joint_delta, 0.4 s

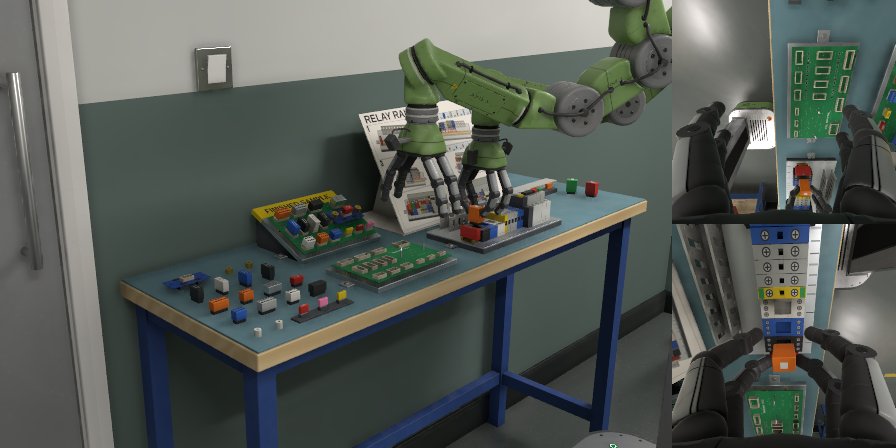R joints -60 22 18 63 135 127 16, 332 244 85, 0 1 -100, -100 1 0, 45, tips 18 -30 147, 18 31 146, -18 19 147, -18 -20 147. L joints 58 -24 71 66 118 150 -122, 279 518 163, 0 0 -100, 100 -4 0, 126, tips 18 74 147, 18 -74 147, -18 -74 147, -18 74 147. Torso joints 831. Base. Camera -622 1595 545, 69 -66 -29, -69 -72 -1

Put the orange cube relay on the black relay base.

R500507495490500500500499t500500500i500500500m500487496r500514495 L500501500499500500500500 B500500500
